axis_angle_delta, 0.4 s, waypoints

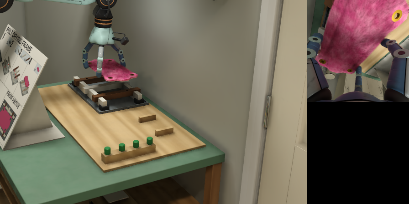R 670 -152 130, -7 0 -100, -100 -4 8, 127, tips 0 -91 140, 57 36 147, -47 31 147. Base. Camera -46 -1711 732, 47 79 -39, 86 -51 3

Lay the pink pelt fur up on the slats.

position: 0.0 0.0 0.0; gripper: 11.2; thumb: 0.0 1.0 0.4; index: -0.1 -0.3 0.0; middle: 0.3 -0.7 0.0
base: -0.2 3.6 0.0
